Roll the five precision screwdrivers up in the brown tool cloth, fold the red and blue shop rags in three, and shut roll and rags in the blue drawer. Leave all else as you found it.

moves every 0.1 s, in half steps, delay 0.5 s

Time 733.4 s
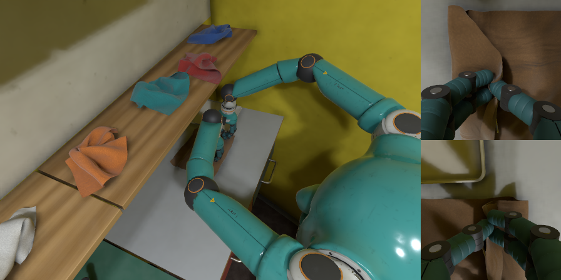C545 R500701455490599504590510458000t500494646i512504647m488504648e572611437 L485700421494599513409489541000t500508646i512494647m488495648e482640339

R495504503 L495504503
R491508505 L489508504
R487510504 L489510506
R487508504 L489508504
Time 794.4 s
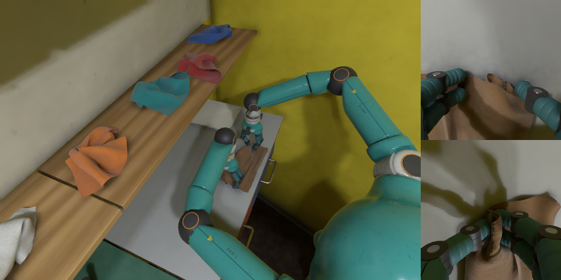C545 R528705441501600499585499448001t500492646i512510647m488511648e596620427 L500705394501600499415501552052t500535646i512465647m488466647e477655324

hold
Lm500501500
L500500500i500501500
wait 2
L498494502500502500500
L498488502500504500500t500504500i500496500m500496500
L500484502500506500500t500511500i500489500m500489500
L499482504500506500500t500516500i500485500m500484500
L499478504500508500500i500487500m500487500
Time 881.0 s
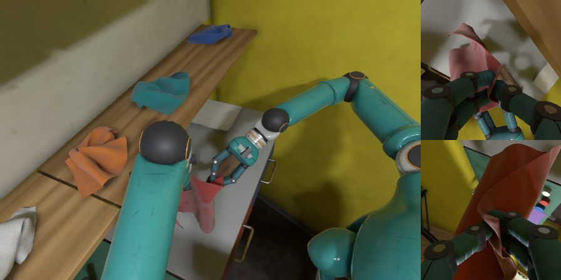C545 R490646355425551457566562458000t500497646i512504647m488505647e600618416 L472618336490590542475457587000t500508645i512497646m488498648e472591242

R506490513512512486500 L506520489500476500500
R506488513511516482500 L506520489502476500500
R506490511509518481500 L506522489502476500500
R506490511509518481500 L506522489502476500500
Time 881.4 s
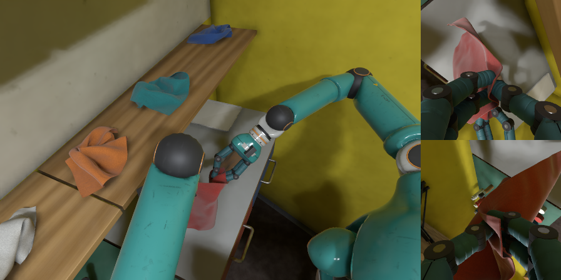C545 R492645359424554464564572473000t500497646i512503646m488506647e602615416 L472622332483590541460456580000t500508645i512497646m488498648e471591238

R506490511509518479500 L506522489502474500500
R504490513511516480500 L506524489502474500500
R504490513511516480500 L506522489502476502500
R504490513509518481500 L506522489502476502500
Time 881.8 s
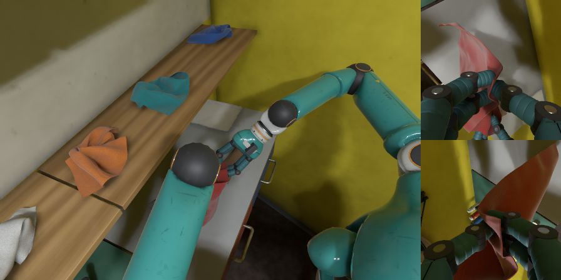C545 R493644362426563476568570477000t500497646i512503646m488506647e600610416 L473626330475589537446455571000t500508645i512497646m488498648e471591237

R506490513509518481500 L506522489502476500500
R506492513511516480500 L506522491502476500500e501496508
R504490511511516482500 L506520491502476500500
R503492509508514485500 L505516493500480500500
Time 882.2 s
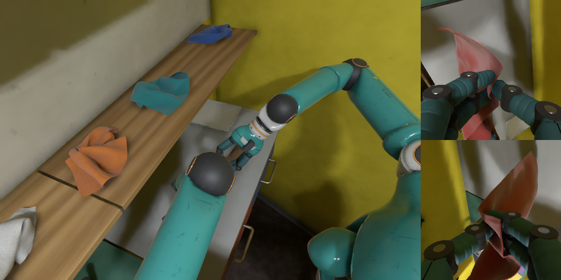C545 R495642365434574490574562473000t500497646i512503646m488505647e594605414 L474631327468589533433454559000t500508645i512497646m488498648e471592238

R503494507506510489500 L503510494500486500500
L501506496
L500502498500498500500
hold
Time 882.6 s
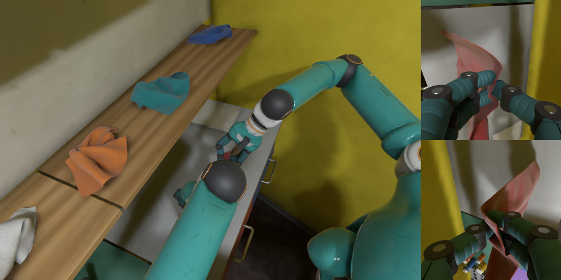C545 R496640368445583503578553467000t500497646i512503646m488505647e587601412 L475636325462588528425453545000t500507645i512497646m488498648e471592239

hold
hold
hold
hold
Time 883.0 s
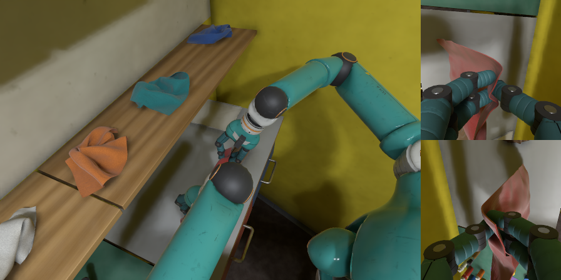C545 R497639370452587511580548463000t500497646i512503646m488505647e582598410 L476639323459588524420452537000t500507645i512497646m488498648e471592241

hold
hold
hold
hold
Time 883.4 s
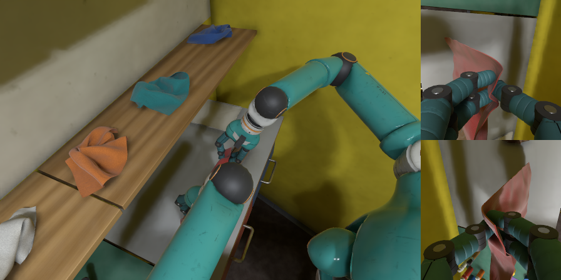C545 R497639370452587511580548464000t500497646i512503646m488505647e582598410 L476639323459588524420452537000t500507645i512497646m488498648e471592241

hold
hold
hold
hold
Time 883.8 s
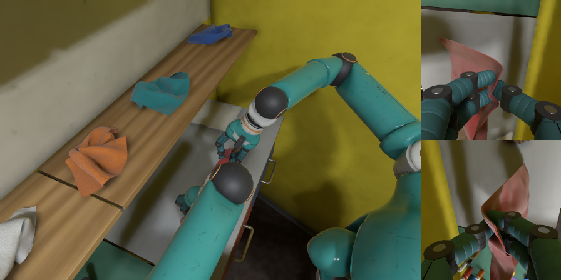C545 R497639370452587511580548464000t500497646i512503646m488505647e582598410 L476639323459588524420452537000t500507645i512497646m488498648e471592241

hold
hold
hold
hold
